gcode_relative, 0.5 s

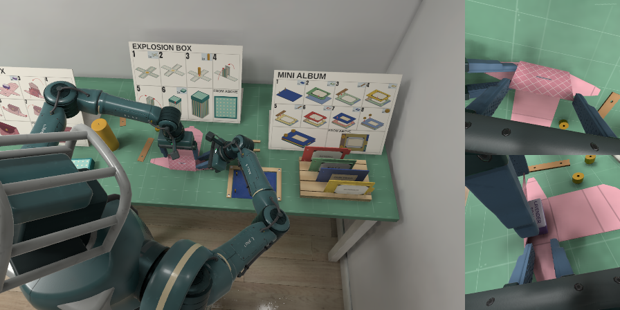R 483 16 17, -24 71 -66, 95 32 1, 26. L 457 75 70, 0 0 -100, -33 94 0, 99. Base. Camera -4 -377 1056, 46 24 -85, 43 -90 -3

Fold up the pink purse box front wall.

T1 G91 G1 X0.5 Y-0.6 Z-0.1 A0.1 B0.0 C-0.1 S26.4
T2 G91 G1 X23.4 Y8.3 Z4.3 A0.2 B0.1 C0.2 S110.0
